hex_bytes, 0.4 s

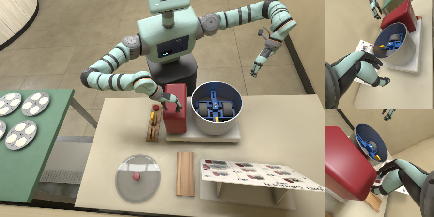R -54 701 429, -2 99 -13, 100 0 -9, 37, tips 13 15 104, 18 64 106, 3 64 105. L 354 680 593, 4 100 -4, 67 0 74, 37, tips 13 -14 104, 18 -64 105, 3 -64 106. Base. Camera 985, -11 84 52, 99 13 0

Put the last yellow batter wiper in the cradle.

A0B3CF82E7ED8918018BA8008008008008008008008008008047FD7FE800800800894800800800800800800800800800800800800
